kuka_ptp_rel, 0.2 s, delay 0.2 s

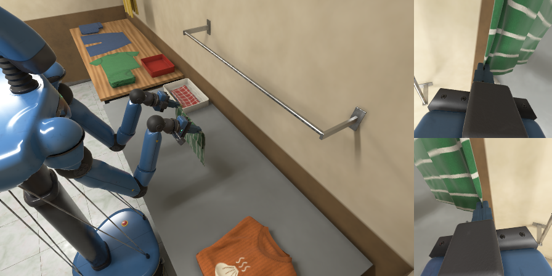R joints -17 21 135 -14 -98 -83, 583 -119 369, 85 0 -53, 53 0 85, 3. L joints -18 20 135 -15 -98 -83, 581 115 367, 85 0 -53, -53 0 -85, 3. Torso joints 677. Base. Camera 208 -874 1133, 35 62 -70, 87 -50 -1

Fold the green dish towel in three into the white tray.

R: PTP_REL {A1 -0.58, A2 0.15, A3 -0.19, A4 -0.58, A5 -0.03, A6 0.09}
R: GRIP(4.3)
L: PTP_REL {A1 0.58, A2 -0.16, A3 0.18, A4 0.58, A5 0.05, A6 -0.09}
L: GRIP(4.2)
SET_base({forward -0.2, left 6.5, turn_left 0.00})
